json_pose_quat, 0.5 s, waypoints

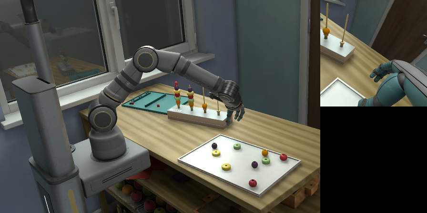R 520 -211 113, -3 31 -95, 100 9 0, 48, tips 12 9 105, 20 70 105, 5 70 105. Base. Camera -477 -1148 746, 53 76 -37, 79 -61 -12
{"arm": {"position": [0.520, -0.211, 0.113], "rotation": [0.116, -0.666, -0.729, -0.106], "gripper": 0.048, "thumb": [0.012, 0.009, 0.105], "index": [0.020, 0.070, 0.105], "middle": [0.005, 0.070, 0.105]}, "base": [0.000, 0.000, 0.000]}

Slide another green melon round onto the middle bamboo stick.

{"arm": {"position": [0.499, -0.260, 0.051], "rotation": [0.115, -0.667, -0.729, -0.106], "index": [0.020, 0.069, 0.105]}}
